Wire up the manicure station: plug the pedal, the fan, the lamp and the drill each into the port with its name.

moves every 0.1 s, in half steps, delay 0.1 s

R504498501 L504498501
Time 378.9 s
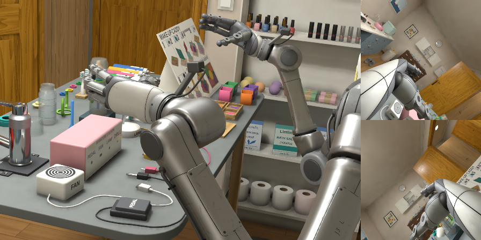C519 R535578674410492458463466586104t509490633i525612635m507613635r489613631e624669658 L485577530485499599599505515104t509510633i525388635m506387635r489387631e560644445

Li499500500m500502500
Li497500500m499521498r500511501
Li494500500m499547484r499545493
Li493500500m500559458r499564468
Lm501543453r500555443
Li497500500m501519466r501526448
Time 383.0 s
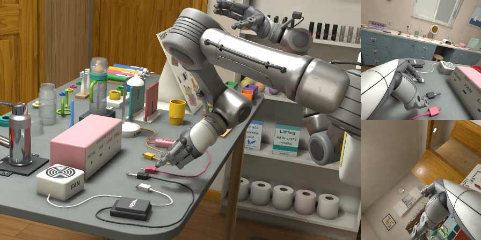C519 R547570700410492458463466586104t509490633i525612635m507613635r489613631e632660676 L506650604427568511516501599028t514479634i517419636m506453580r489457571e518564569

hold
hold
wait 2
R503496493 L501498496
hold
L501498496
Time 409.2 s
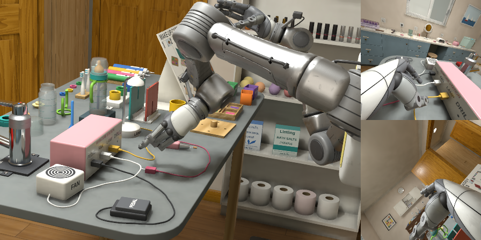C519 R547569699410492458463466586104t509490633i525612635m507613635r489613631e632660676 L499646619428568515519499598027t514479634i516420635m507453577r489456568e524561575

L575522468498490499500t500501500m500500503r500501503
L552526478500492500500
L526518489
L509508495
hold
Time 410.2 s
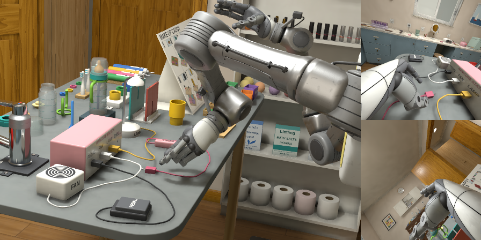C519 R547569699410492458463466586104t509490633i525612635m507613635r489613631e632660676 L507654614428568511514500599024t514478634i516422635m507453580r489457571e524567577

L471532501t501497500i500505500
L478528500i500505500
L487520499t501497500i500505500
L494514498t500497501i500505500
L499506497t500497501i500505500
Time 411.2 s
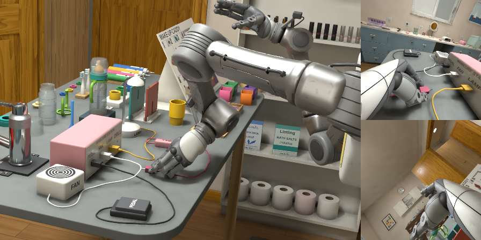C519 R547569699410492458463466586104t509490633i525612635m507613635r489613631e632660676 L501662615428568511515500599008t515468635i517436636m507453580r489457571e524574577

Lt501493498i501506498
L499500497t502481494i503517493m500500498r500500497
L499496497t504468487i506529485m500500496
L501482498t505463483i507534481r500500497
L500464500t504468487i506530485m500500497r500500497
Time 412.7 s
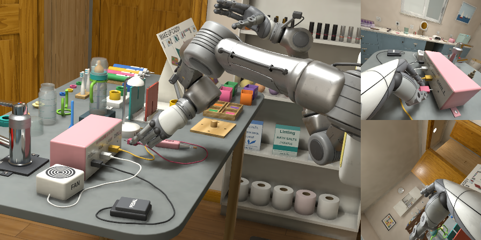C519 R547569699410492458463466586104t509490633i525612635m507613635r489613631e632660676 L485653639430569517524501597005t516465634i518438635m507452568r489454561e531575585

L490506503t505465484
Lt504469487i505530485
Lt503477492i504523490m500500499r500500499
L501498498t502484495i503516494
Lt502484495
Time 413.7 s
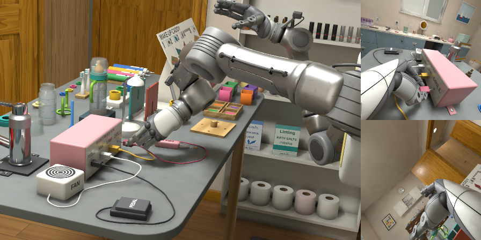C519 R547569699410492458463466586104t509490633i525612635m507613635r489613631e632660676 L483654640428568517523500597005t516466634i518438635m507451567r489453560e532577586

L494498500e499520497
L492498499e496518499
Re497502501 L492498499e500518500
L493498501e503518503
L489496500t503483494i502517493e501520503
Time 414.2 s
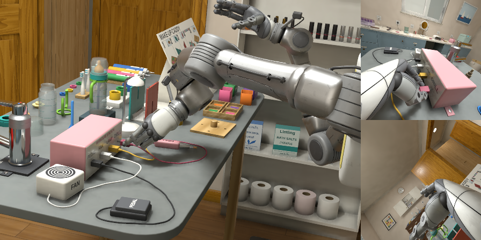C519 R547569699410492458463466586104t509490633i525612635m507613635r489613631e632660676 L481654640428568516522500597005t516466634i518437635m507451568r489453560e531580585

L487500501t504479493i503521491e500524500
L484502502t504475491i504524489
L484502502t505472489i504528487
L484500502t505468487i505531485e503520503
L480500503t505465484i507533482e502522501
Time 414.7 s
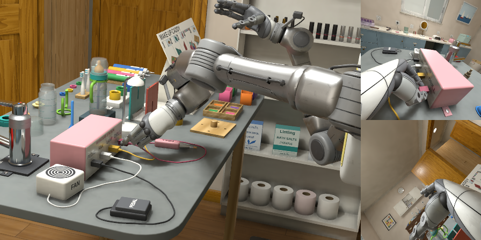C519 R547569699410492458463466586104t509490633i525612635m507613635r489613631e632660676 L480654641429568516522500597005t516465634i517437635m507451568r489453560e531583584

L478502502t505466484i507534481e505518504
Lt504466484e505514504
Lt504466485
Lt504466485
Lt504466485
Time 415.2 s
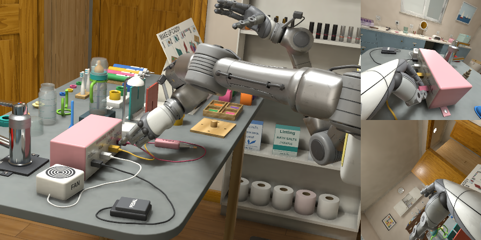C519 R547569699410492458463466586104t509490633i525612635m507613635r489613631e632660676 L478654641429568516523500597004t516464633i517437635m507451568r489453560e530585584

Lt502477492i504524490
L496500499t500494498i501506498
L501498498t500501500i499500500
L501496498i495499500
L506494496t500501500
L513482494i499500500
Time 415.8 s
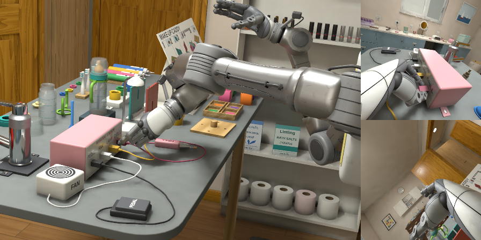C519 R546569699410492458462466586104t509490633i525612635m507613635r489613631e632660676 L478654642428568516523500597007t516466634i517434636m507451568r489453560e530584583

L521466491t499503500i499498499
L534442486500502504500t499507500i499492499m500501505r500502504
L549428481501504507500t498510500i499489499m500501504r500503507
L561422477504506512500t498511500i500487500m499501508r500503507e494428489
L563428478504508517500m499500505r500501506e509424499
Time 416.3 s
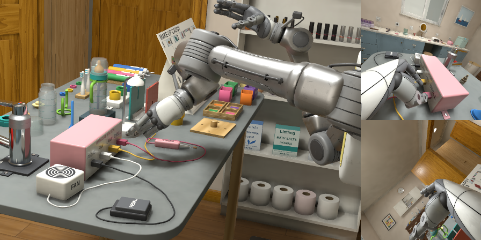C519 R547569699410492458463466586104t509490633i525612635m507613635r489613631e632660676 L487641639426565519525500597019t515474634i516426635m507452572r489456565e526570580

L554446479503506514500m499500506r500501504e519430506
L539464483501504509500m500500505r500500503e522446509
L519482490r500500502
hold
hold
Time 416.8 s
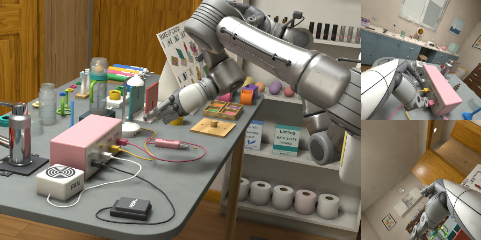C519 R547569699410492458463466586104t509490633i525612635m507613635r489613631e632660676 L497630635422557524530500595028t514480634i517419635m507453580r489456571e529558580

hold
L493500480t500498500i500502500
L482500458501498496500t501495500i500505500
L467504437500498494500t501492500i499508500
L458510423497498490500t502490501i500510500e464480451
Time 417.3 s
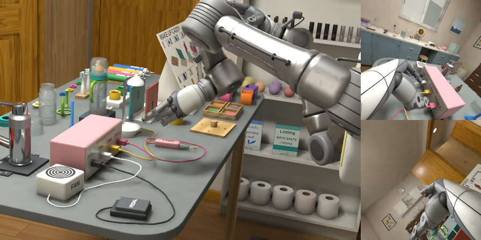C519 R547569699410492458463466586104t509490633i525612635m507613635r489613631e632660676 L494631630423559524529500596024t514477634i517422635m507453580r489456571e524556574

L456514417497496490500t501491501i500511500e470474451
L456516417497496492500t501491500i501511500
L454522421497496492500t500496500i500505500
L451532424497496490500t501496500i501504500
L453544434499496491500t500497500i500502500
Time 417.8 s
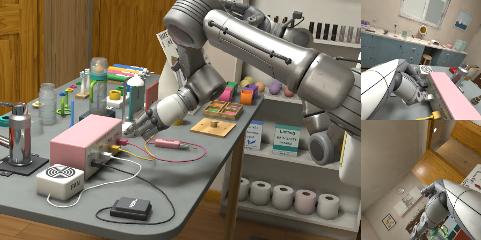C519 R547569699410492458463466586104t509490633i525612635m507613635r489613631e632660676 L482637609427565520527500596005t516465634i517435635m507453580r489456571e515553560

L456556443498496495500t500496499i500505499
L465562464499498497500t502484495i503517494m500500497r500500498
L477560482t500499500i500501500m500501500r500500501
L490546492t500492498i501507498m500500499r500500499
L496528494t499504502i498493502m500500502r500500501
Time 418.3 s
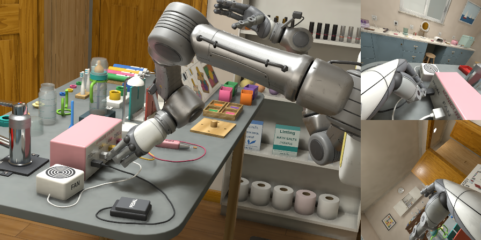C519 R547569699410492458463466586104t509490633i525612635m507613635r489613631e632660676 L472652599429568518525500597000t517458633i518443634m507453579r489456571e510563555

L499512497
Lt499506502i499492502
hold
Li500499500
Lt500500499
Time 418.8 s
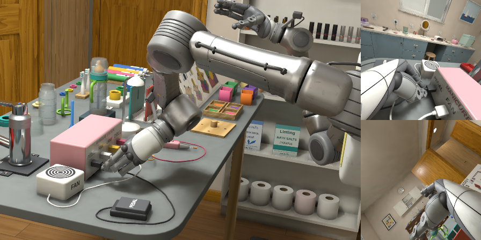C519 R547569699410492458463466586104t509490633i525612635m507613635r489613631e632660676 L472655599429568518525500597001t516462635i517437635m507453580r489456571e510564556

L498496499t500499500
L494496500
L491498501
L491500501
L489500500
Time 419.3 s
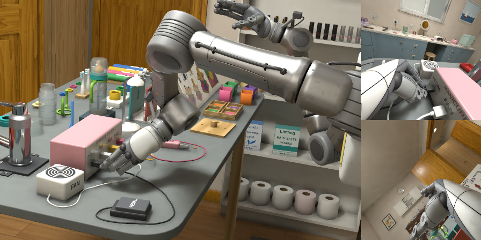C519 R547569699410492458463466586104t509490633i525612635m507613635r489613631e632660676 L471655600429568518525500597000t516462635i517437635m507453580r489456571e510564556

L485502500t500500499
L482502501
L480502501
L482502501t500499500i500501500
Lt500493498i501507498m500500498r500500499
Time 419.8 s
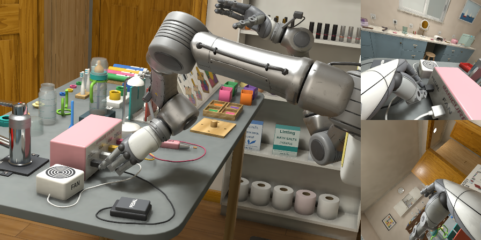C519 R547569699410492458463466586104t509490633i525612635m507613635r489613631e632660676 L470655600429568519525500597002t516462634i517437635m507453580r489456571e510565556

L492500499t501492498i501507498m500500497r500500498
L509498493t501489497i501509497m500500496r500500497
L519496490t502488497i502510497m500500497r500500497
L523496490t502486496i502511496m500500497r500500497
L521494491t502485496i502512496m500500497r500499497
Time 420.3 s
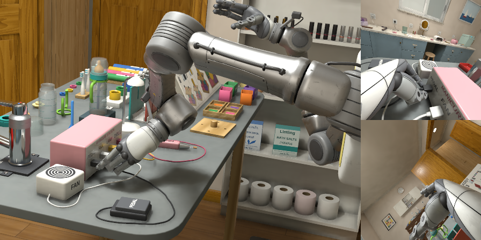C519 R546570699410492458463467586104t509490633i525612635m507613635r489613631e632660676 L470655600429568519525500597004t516464634i517437635m507452576r489456568e510564556

Lt501491497m500500497
Lt500493498m500500497r500499498
Lt500496499i500502500m500500499
Lt500497499i500501500
Lt499502500i499496501m500500502r500501502
L503496497t498513501i499485501r500501505
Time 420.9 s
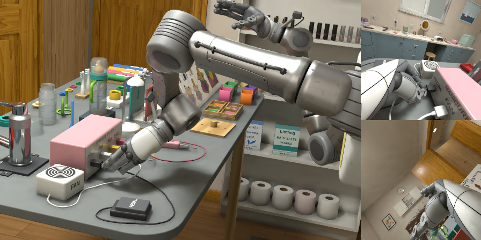C519 R547569699410492458463466586104t509490633i525612635m507613635r489613631e632660676 L472655599429568519525500597000t517459634i518441634m507452573r489455564e510564556

Lt497519501i499479501m500499504r500501506
L503496497t497518501i499482501m500500502r500501505
L509486495i499490500m500500502
L518470492m500500502r500500501
L533446487501502503500m500501504
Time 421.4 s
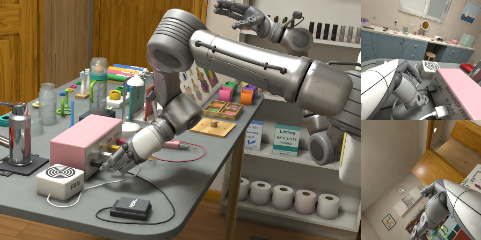C519 R547569699410492458463466586104t509490633i525612635m507613635r489613631e632660676 L473652599429568519525500597027t514479635i516420636m507452577r489457571e510561555

L550428483501502507500t500500499
L565422479502504512500m500500502
L572428477504504517500
L563444478503504514500e522456511
L546462482502502512500e523462518
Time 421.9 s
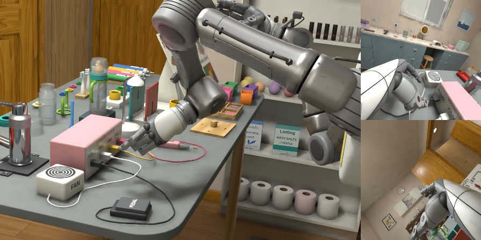C519 R547569699410492458463466586104t509490633i525612635m507613635r489613631e632661676 L488635594424560523529500596027t514479634i516419635m507453580r489457571e514546554

L526480489e517478516
Lm500501500
L501498498500500500500
hold
hold
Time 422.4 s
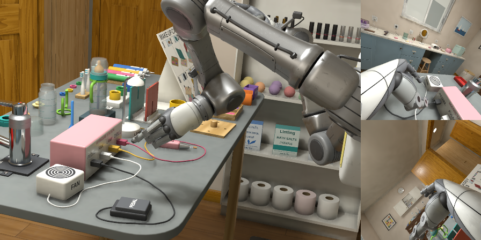C519 R547569699410492458463466586104t509490633i525612635m507613635r489613631e632660676 L492631593422557524530500596027t514479634i516419635m507453580r489457571e516543555

hold
hold
hold
hold
hold
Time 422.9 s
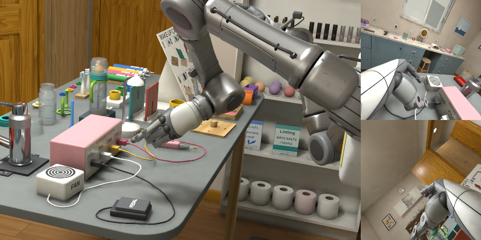C519 R547569699410492458463466586104t509490633i525612635m507613635r489613631e632661676 L492631593422557524530500596027t514479634i516419635m507453580r489457571e516543555

hold
hold
hold
hold
hold
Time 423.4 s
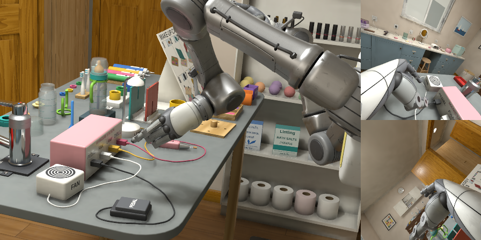C519 R547569699410492458463466586104t509490633i525612635m507613635r489613631e632661676 L492631593422558524529500596027t514479634i516419635m507453580r489457571e516543555

done
